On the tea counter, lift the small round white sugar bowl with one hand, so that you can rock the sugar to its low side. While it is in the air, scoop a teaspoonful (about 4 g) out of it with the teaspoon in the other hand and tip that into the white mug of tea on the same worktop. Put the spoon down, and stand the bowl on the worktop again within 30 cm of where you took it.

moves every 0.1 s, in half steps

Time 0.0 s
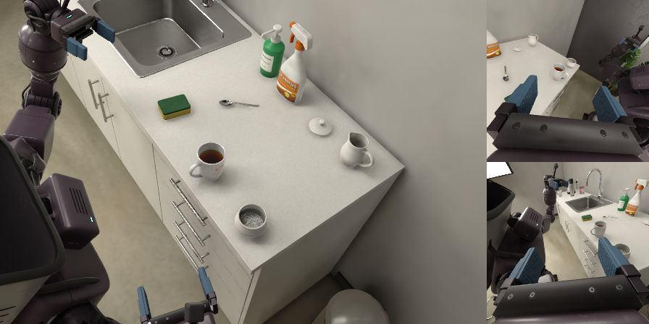C553 R488676311467511594594495533094e534752258 L429674463585518450452488413094e369750479

L500500500500500500468
L512508504501498503500
L531518509505496507500
L556532517509492513500
L575544524511490519500
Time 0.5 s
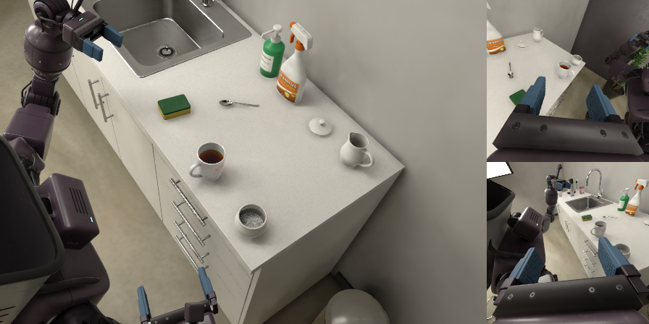C553 R488676311467511594594495533094e534752258 L437679465585526455456489411063e368749479

L589554528511488523500
L592556530513486524500
L594554531513486524500e510460512
L592552530513488524500e519456512
L595552529513488524500e523452511
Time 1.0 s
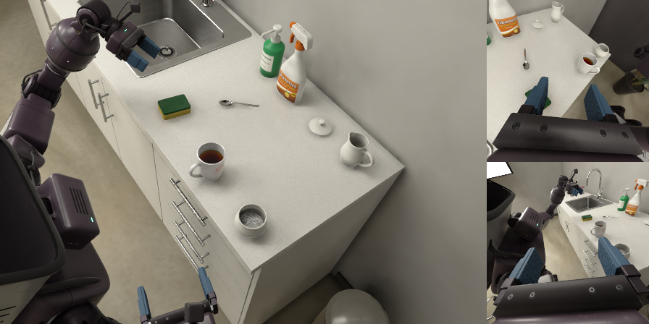C553 R489676311467511594594495533094e534752258 L461693473581548467468490406062e369740482

L595552529512486526500e537452511
L594550531512486526500e553458510
L596552532510486525500e570468508
L594550531510486525500e581478504
L593550528510486525500
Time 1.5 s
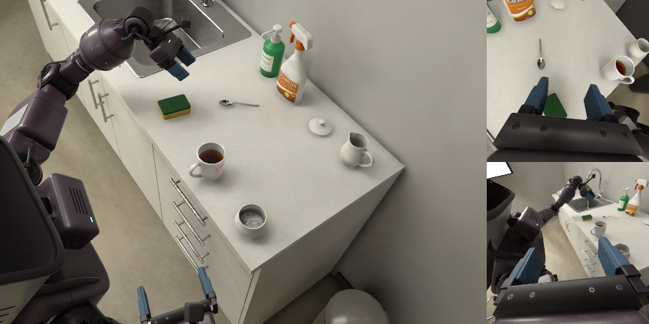C553 R488676311467512594594495533094e534752258 L483705480572566480480492402062e384731484

L593550528510486525500
L593552528509486527500
L591554527509486527500
L590556524507486526500
L588556525506488523500
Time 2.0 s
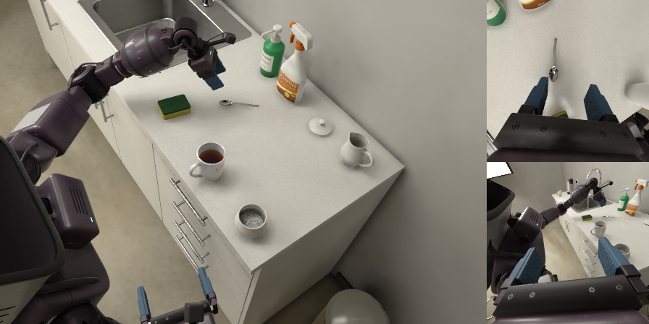C553 R488676311467511594594495533094e534752258 L507719488556583493493496400062e409727481

L586554525506488523500
L573544520505490521500
L553532515505492516500
L529518510505494509500
L513508502
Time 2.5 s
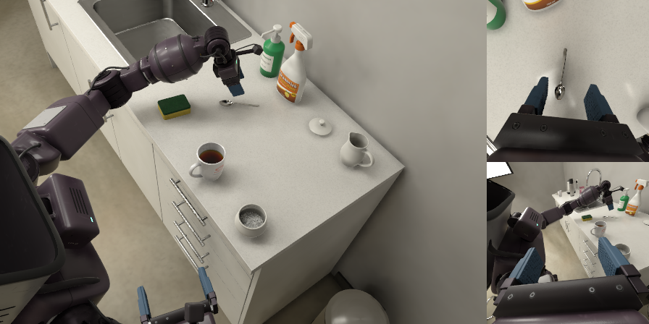C553 R488676311467511594594495533094e534752258 L523729493542591501502500400062e427724474

L504502500
hold
L500500500500500500474
L506514501
L513536504500502500500
L523564507498504499500
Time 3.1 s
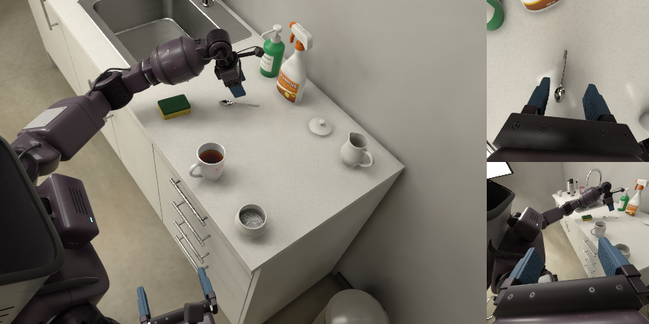C553 R488676311467511594594495533094e534752258 L524731493542591501502500400057e428725473

L526582511498504499500
L521578508
L510560503
L502534501
L498516499
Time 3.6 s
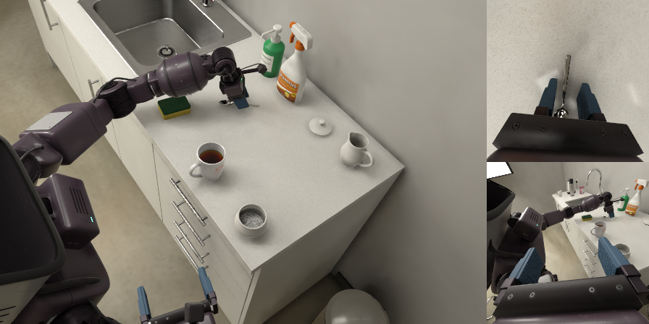C553 R488676311467511594594495533094e534752258 L528748495542591499500500400036e429733472

L500504500
hold
L500498500500500500464
hold
L500500500
hold
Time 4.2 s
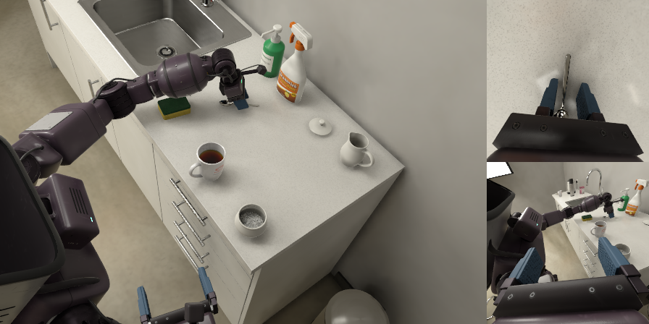C553 R488676311467511594594495533094e534752258 L528749495542591500500500400034e429733472

hold
hold
hold
L500484500
L500460500500498500500
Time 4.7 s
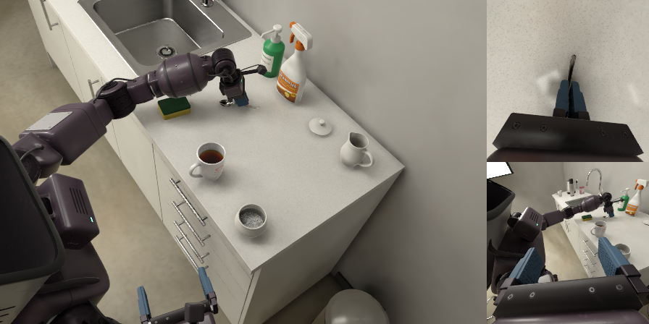C553 R488676311467511594594495533094e534752258 L528749495542591500500500400004e429732472

L495452497500488500500
L491468491502474501500
L488486488502464501500
L487496485500462500500e488512505
L486498484500462500500
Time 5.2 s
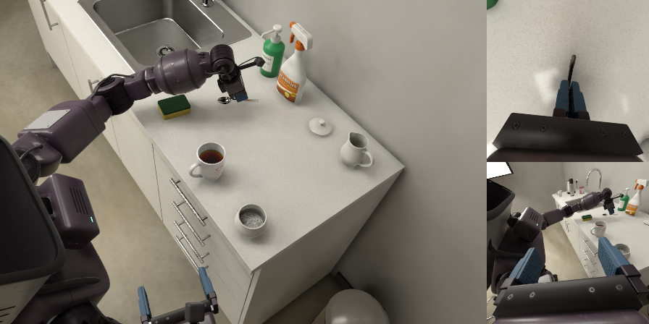C553 R489676311467511594594495533094e534752258 L526741493541591508519500402004e428730473

L486498484500460500500
L487500485500460500500
L487500485501460498500
L485500486500460500500
L487498487500460500500
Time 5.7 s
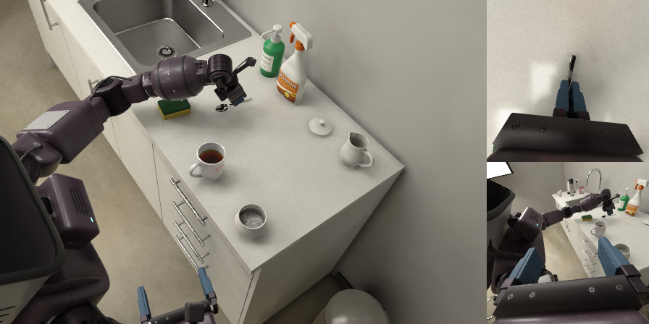C553 R488676311467511594594495533094e534752258 L522741489535591524555500417004e426732474

L489498486500460500500
L489500486500460500500
L489500486500462500500
L490500488500462500500
L491500487500460500500
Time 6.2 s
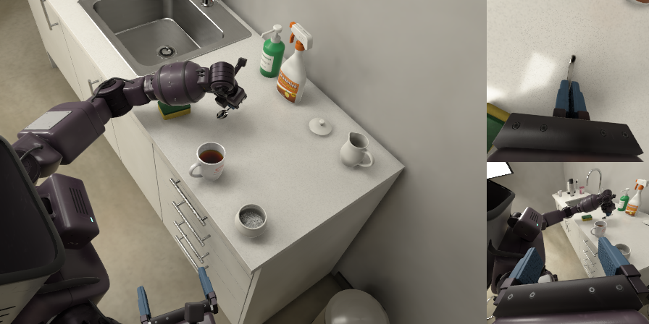C553 R488676311467511594594495533094e534752258 L519741485525591534581500441004e428732473

L491500487500460500500e511488496
L489500486500460500500e506472501
L488498488500460500500e503460504
L489498486500460500500e504458502
L488500488500460500500e505460498
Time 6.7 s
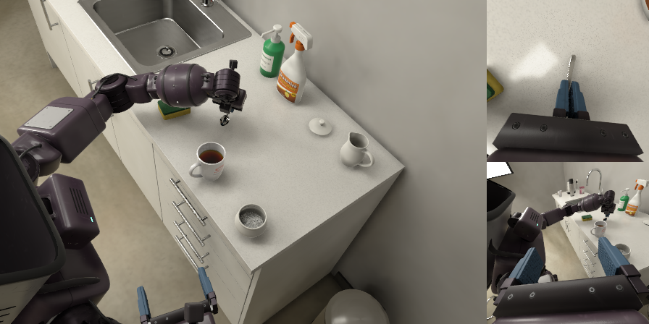C553 R488676311467511594594495533094e534752258 L517741482511591541597500474004e430725473

L488500488500460500500e506460496
L489498486500462500500e506460496
L490500484500462500500e509460495
L489502486500460500500e510462494
L489500486500460500500e511460492
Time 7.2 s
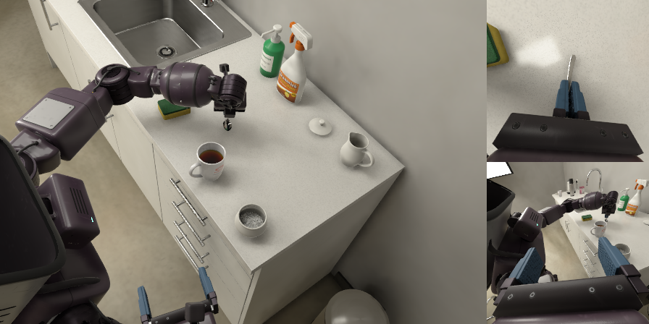C553 R489676311467511594594495533094e534752258 L514742478496590542600500510004e432715471

L487498485500460500500e509460491
L490500484500460500500e510462489
L490500484500460500500e508462488
L490508484500464500500e510470489
L491522487500470500500e506480492
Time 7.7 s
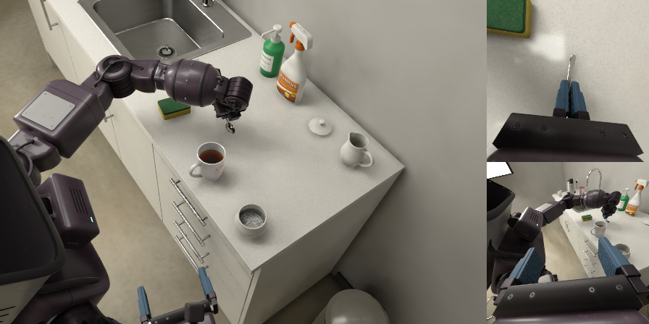C553 R488676311467511594594495533094e534752258 L511742474481590538590500544004e435705469

L495536493498480499500e504490496
L498540499e501492498
L498528499e500494500
L498514499
L500508500
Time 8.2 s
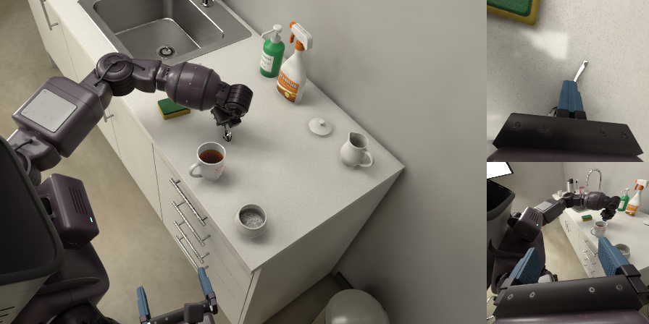C553 R488676311467511594594495533094e534752258 L510749473478591536586500552000e435703468

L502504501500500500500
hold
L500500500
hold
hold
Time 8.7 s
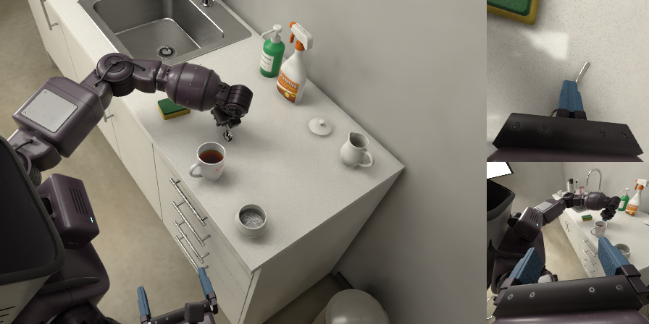C553 R488676311467511594594495533094e534752258 L510749473478591536585500552000e435704468

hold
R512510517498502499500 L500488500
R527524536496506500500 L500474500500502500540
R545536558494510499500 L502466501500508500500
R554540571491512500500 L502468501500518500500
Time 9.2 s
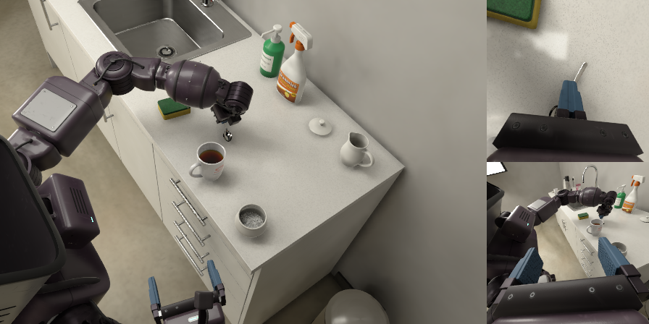C553 R492679316470513594595496531094e533755259 L510746473479591536586500551000e435702468

R562538582489514499500 L504476502500528500500
R565530585489514499500e501498503 L503482504500536500500
R569522587489516499500e509482504 L503486504499538502500
R569518587489516499500e512470504 L504488504499540502500
R566530584489514499500e509480504 L505492503500540500500
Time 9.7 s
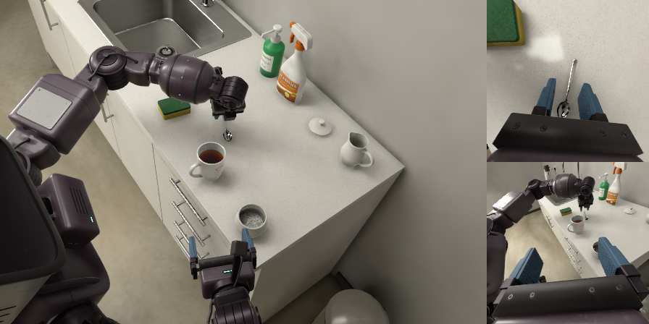C553 R510687340483524596598498518094e534754260 L511740474491591541598500521040e431699470

R561548579491514500500e502498505 L503492504500540500500
R551568568491512500500e493524505 L503492504500540500500
R544584555493510501500 L505492503500540500500
R538594545495510502500 L504492502500538500500
R532600543495508502500 L504496502499540502500
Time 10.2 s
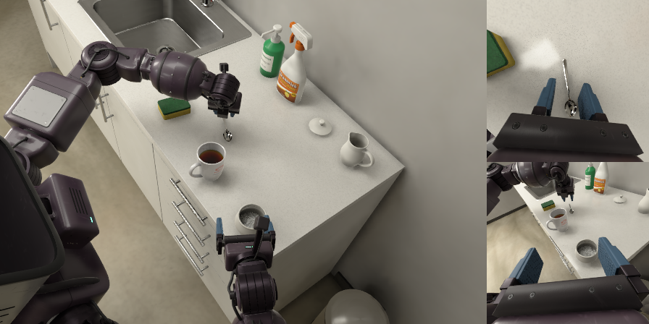C553 R523706357492530595600499509094e531761261 L512738474506591542599500485040e425698473

R530598539496508500500 L503496504499540502500
R527592536496506500500 L504496502498540499500
R523574527496506500500 L504496502498538499500
R514550520 L504500502500540500500
R508526511 L502502501499540502500
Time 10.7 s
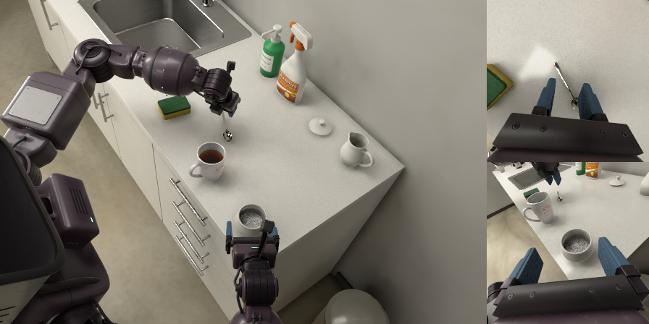C553 R530726365497534594600500503094e525772260 L513737475520591537587500451040e419698475

L502502501499540502500
L503500499500540500500e479496507
L503500499500540500500
L502498501498538499500
L502502501497538501500
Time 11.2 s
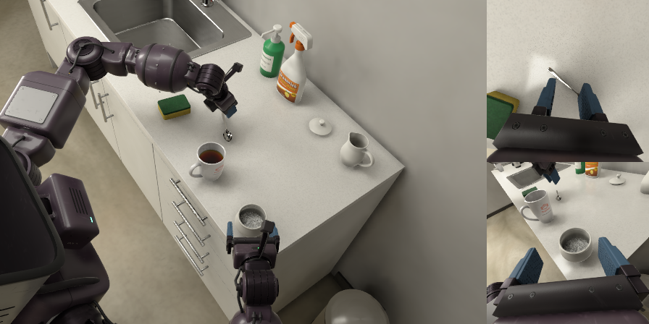C553 R530727366497534594600500503094e524772260 L514737475532591527564500424040e414699477

L504502502500540500500
L502500501500540500500
L500502500499540502500
L502502501499540502500
L503502499500540500500
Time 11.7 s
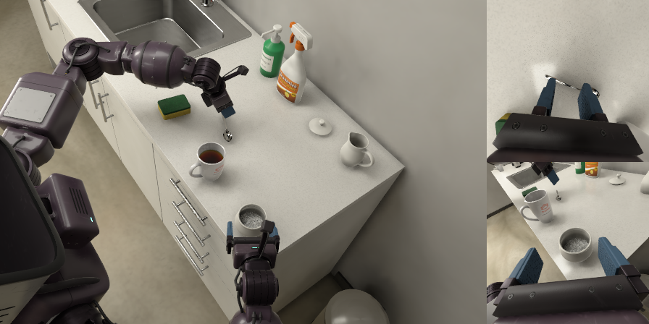C553 R530727366497534594600500503094e524772260 L514737475538591514533500406040e411701479

L501502498500538500500
L500500500500538500500
L501500498500540500500
L501504498499540502500
L500502500499540502500
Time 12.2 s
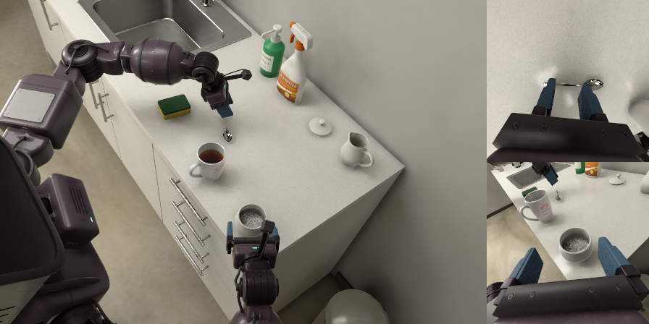C553 R530727366497534594600500503094e524772260 L514738475541591500498500400040e410704480

L500502500498540499500
L500502500498540499500
L500504500500540500500e507504499
L500502500501540503500
L498502499499540502500
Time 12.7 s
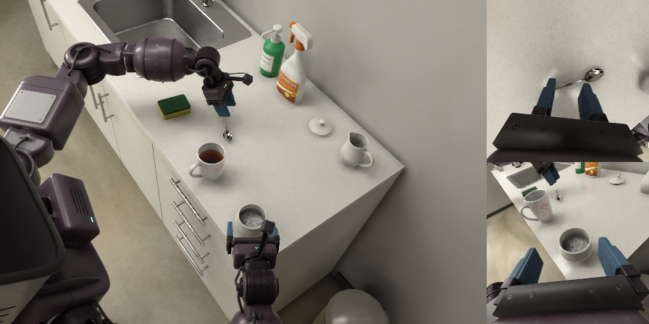C553 R530728366497534594600500503094e524773260 L514738475538591485463500407040e411706480

L498502499500540500500
L498504499500540500500
L498502499500540500500
L497502501500538500500
L499502502500538500500
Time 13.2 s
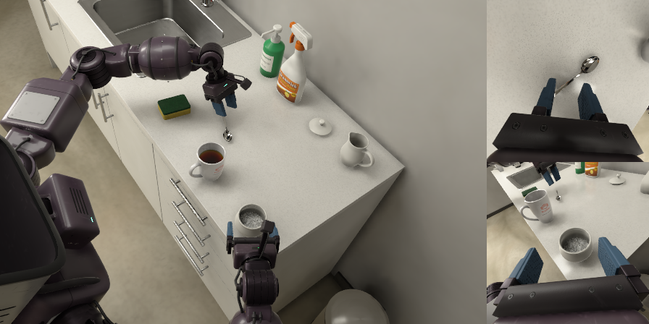C553 R530727366497534594600500503094e524773260 L514738475531591473435500424040e415708479

L500504500499540502500
L498504499499538502500
L498502499500530500500
L497500501500520500500
L499500502500510500500
